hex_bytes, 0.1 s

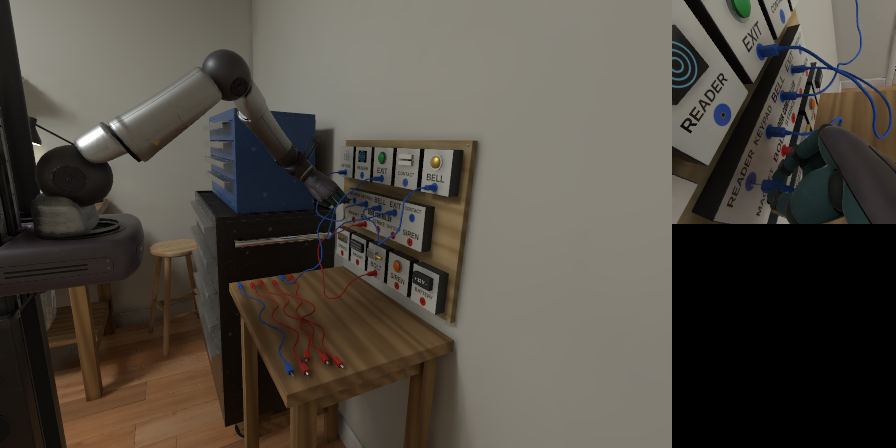R 32 169 1073, 59 60 54, 50 25 -83, 1, tips 17 35 124, 19 57 126, 7 45 62, -10 43 56, -22 42 51. Base. Camera 456, 1 23 97, 100 -4 0

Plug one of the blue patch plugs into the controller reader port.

800800800800800800FFF800800800800800800800800800800800800800800800800800800
